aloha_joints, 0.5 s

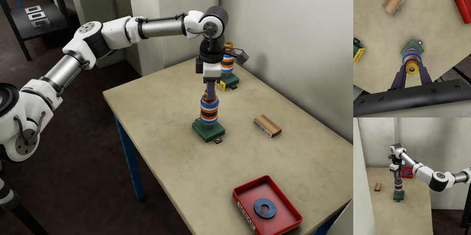R joints -34 99 78 89 -99 -102 165, 776 -99 176, 0 0 -100, -65 -76 0, 31. Torso joints 629. Base. Camera 307 -588 716, 41 59 -69, 80 -60 -4
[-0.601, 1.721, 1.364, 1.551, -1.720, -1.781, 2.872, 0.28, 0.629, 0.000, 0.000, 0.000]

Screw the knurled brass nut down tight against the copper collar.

[-0.598, 1.725, 1.366, 1.550, -1.719, -1.782, 2.851, 0.39, 0.629, 0.000, 0.000, 0.000]
